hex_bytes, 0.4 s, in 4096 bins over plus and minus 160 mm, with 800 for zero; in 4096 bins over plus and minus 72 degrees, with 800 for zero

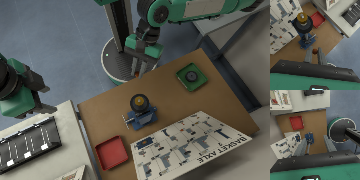R -259 360 90, -1 100 0, -47 -1 89, 55. L -23 472 208, -25 84 -49, -89 0 45, 17. Base. Camera 812, -6 95 30, 100 7 0

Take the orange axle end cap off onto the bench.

6C87858237FB80AA7480857D809BE67EE7FC820ED6800800800
